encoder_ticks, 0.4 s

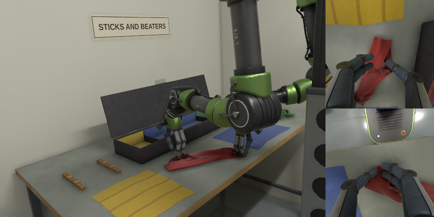R joints -41 -20 102 -30 -109 -50, 260 -134 817, 0 0 -100, 3 100 0, 8, tips 0 -14 146, 12 12 147, -12 12 147. L joints -16 -15 110 -5 -55 -173, 420 130 885, 0 0 -100, 98 -18 0, 27, tips 0 22 146, 12 -22 147, -12 -21 147. Torso joints 750. Base. Camera -289 822 1295, 72 -65 -24, -68 -73 -8
1579,1820,3206,1708,809,1482,8,0,-14,146,12,12,147,-12,12,147,1863,1875,3295,1992,1424,85,27,0,22,146,12,-22,147,-12,-21,147,750,0,0,2048

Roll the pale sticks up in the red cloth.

1612,1827,3198,1683,841,1427,8,0,-13,145,12,12,147,-12,12,146,1863,1875,3295,1992,1423,85,26,0,22,146,12,-21,147,-12,-21,147,750,0,0,2048
